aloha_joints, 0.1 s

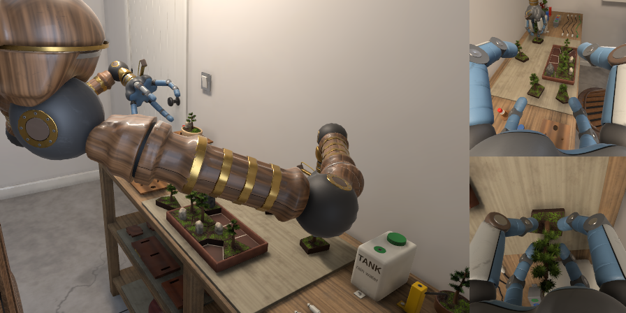R joints 38 72 -87 82 71 -91 95, 770 -211 94, 0 0 -100, 63 -78 0, 52, tips 0 -35 179, 35 0 179, 0 36 179, -35 0 179. L joints 92 49 -66 109 121 -91 77, 538 384 337, 22 -91 -34, -63 -40 67, 131, tips 0 76 179, 76 0 179, 0 -75 179, -76 0 179. Torso joints 398. Base. Camera -12 -808 690, 56 74 -38, 81 -58 6
[1.610, 0.862, -1.149, 1.907, 2.108, -1.583, 1.347, 0.67, 0.000, 0.076, 0.179, 0.076, 0.000, 0.179, 0.000, -0.075, 0.179, -0.076, 0.000, 0.179, 0.662, 1.251, -1.513, 1.439, 1.245, -1.585, 1.656, 0.26, 0.000, -0.035, 0.179, 0.035, 0.000, 0.179, 0.000, 0.036, 0.179, -0.035, 0.000, 0.179, 0.398, 0.000, 0.000, 0.000]

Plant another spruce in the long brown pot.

[1.610, 0.862, -1.149, 1.907, 2.108, -1.583, 1.347, 0.68, 0.000, 0.076, 0.179, 0.075, 0.000, 0.180, 0.000, -0.076, 0.179, -0.076, 0.000, 0.179, 0.664, 1.242, -1.526, 1.436, 1.236, -1.568, 1.656, 0.22, 0.000, -0.030, 0.179, 0.030, 0.000, 0.179, 0.000, 0.031, 0.179, -0.030, 0.000, 0.179, 0.398, 0.000, 0.000, 0.000]
